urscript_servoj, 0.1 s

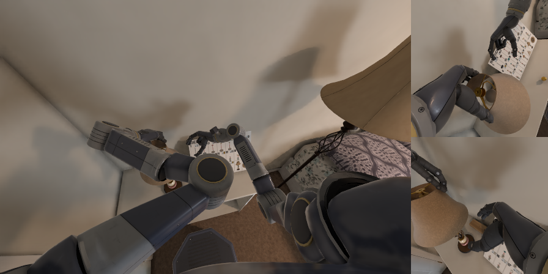R joints 30 25 -37 82 62 -70 -1, 513 -48 361, -24 67 -71, 94 34 0, 70, tips 16 4 125, 24 89 126, 7 89 126, -10 41 66, -22 39 59. L joints -59 80 92 108 -44 -88 -85, 481 113 446, -2 1 -100, -82 58 2, 96, tips 14 16 122, 21 -106 124, 4 -105 125, -12 -100 121, -28 -100 104. Torso joints 820. Base. Camera 109 -19 936, 62 -15 -77, -23 -97 0
servoj([0.5264, 0.4279, -0.6462, 1.4226, 1.0757, -1.2189, -0.0194]) # right
rq_move(68) # right
set_thumb([0.016, 0.004, 0.125]) # right
set_index([0.024, 0.089, 0.126]) # right
set_middle([0.007, 0.089, 0.126]) # right
set_ring([-0.010, 0.041, 0.066]) # right
set_little([-0.022, 0.039, 0.059]) # right
servoj([-1.0224, 1.3884, 1.6109, 1.8853, -0.7608, -1.5294, -1.4865]) # left
rq_move(0) # left
set_thumb([0.014, 0.016, 0.122]) # left
set_index([0.021, -0.106, 0.124]) # left
set_middle([0.004, -0.105, 0.125]) # left
set_ring([-0.012, -0.100, 0.121]) # left
set_little([-0.028, -0.100, 0.104]) # left
set_torso([0.820])
set_base([0.000, 0.000, 0.0000])

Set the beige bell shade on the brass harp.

rq_move(69) # right
set_thumb([0.015, 0.004, 0.124]) # right
set_index([0.024, 0.090, 0.125]) # right
set_little([-0.021, 0.039, 0.059]) # right
servoj([-1.0260, 1.3761, 1.6237, 1.8837, -0.7457, -1.5205, -1.4895]) # left
rq_move(11) # left
set_thumb([0.014, 0.007, 0.124]) # left
set_index([0.021, -0.103, 0.125]) # left
set_middle([0.004, -0.104, 0.125]) # left
set_little([-0.028, -0.101, 0.104]) # left
set_base([0.000, 0.000, -0.0001])
